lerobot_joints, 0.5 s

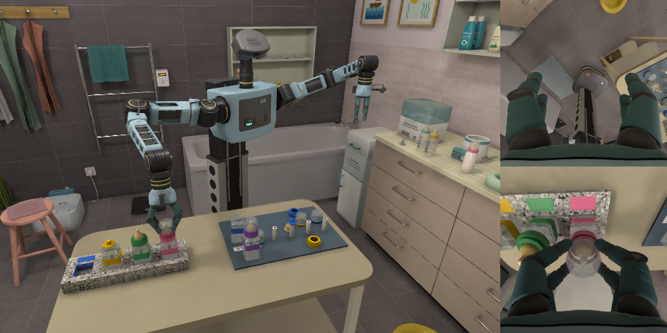R joints 65 111 -80 103 -89 64 110, 334 -592 151, 18 -9 -98, 45 89 0, 29, tips 19 -22 130, 19 22 131, -19 22 131, -19 -22 130. L joints 130 70 -106 99 -73 110 -29, 427 364 369, 0 0 -100, 52 -86 0, 112, tips 19 66 131, 19 -66 131, -19 -66 131, -19 66 131. Torso joints 721. Base. Camera 1149 -941 757, -68 60 -42, 66 75 0
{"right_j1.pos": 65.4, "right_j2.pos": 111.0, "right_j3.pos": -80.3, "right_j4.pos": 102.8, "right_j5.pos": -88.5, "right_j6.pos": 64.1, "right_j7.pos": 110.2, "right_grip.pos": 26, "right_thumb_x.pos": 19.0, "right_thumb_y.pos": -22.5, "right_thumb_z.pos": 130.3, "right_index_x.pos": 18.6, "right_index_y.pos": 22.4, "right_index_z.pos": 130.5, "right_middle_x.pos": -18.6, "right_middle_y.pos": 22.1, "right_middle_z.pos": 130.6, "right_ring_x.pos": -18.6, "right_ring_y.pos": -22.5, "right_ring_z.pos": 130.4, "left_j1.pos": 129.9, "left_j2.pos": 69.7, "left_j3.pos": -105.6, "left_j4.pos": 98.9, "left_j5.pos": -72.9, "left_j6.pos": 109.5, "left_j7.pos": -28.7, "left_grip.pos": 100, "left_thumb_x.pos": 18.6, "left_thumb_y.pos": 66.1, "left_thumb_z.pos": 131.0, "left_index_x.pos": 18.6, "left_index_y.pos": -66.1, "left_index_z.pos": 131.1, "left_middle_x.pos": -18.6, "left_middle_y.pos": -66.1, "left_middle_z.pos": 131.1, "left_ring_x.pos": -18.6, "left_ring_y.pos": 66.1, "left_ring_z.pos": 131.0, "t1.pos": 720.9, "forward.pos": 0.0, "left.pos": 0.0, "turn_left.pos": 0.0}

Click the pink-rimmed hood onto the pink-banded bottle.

{"right_j1.pos": 63.4, "right_j2.pos": 101.6, "right_j3.pos": -76.8, "right_j4.pos": 91.4, "right_j5.pos": -85.4, "right_j6.pos": 77.0, "right_j7.pos": 106.7, "right_grip.pos": 12, "right_thumb_x.pos": 18.5, "right_thumb_y.pos": -10.8, "right_thumb_z.pos": 126.5, "right_index_x.pos": 19.6, "right_index_y.pos": 4.4, "right_index_z.pos": 123.5, "right_middle_x.pos": -17.6, "right_middle_y.pos": 3.1, "right_middle_z.pos": 123.6, "right_ring_x.pos": -17.6, "right_ring_y.pos": -4.5, "right_ring_z.pos": 124.4, "left_j1.pos": 129.9, "left_j2.pos": 69.8, "left_j3.pos": -105.6, "left_j4.pos": 99.0, "left_j5.pos": -72.9, "left_j6.pos": 109.6, "left_j7.pos": -28.7, "left_grip.pos": 100, "left_thumb_x.pos": 18.6, "left_thumb_y.pos": 66.1, "left_thumb_z.pos": 131.0, "left_index_x.pos": 18.6, "left_index_y.pos": -66.1, "left_index_z.pos": 131.1, "left_middle_x.pos": -18.6, "left_middle_y.pos": -66.1, "left_middle_z.pos": 131.0, "left_ring_x.pos": -18.6, "left_ring_y.pos": 66.1, "left_ring_z.pos": 131.0, "t1.pos": 720.9, "forward.pos": 0.0, "left.pos": 0.1, "turn_left.pos": 0.0}
